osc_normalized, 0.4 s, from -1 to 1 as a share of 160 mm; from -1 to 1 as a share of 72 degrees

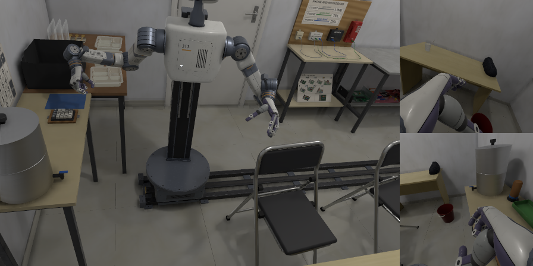R 129 -502 159, 19 64 -74, 96 -28 0, 30, tips 16 16 107, 16 78 108, 6 43 74, -10 40 66, -21 39 60. L 494 262 275, 52 -65 -56, -81 -58 -7, 96, tips 15 12 123, 21 -106 124, 4 -106 125, -13 -107 122, -28 -104 102. Base. Camera 1414 -153 955, -77 15 -62, 8 99 13

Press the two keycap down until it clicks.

done
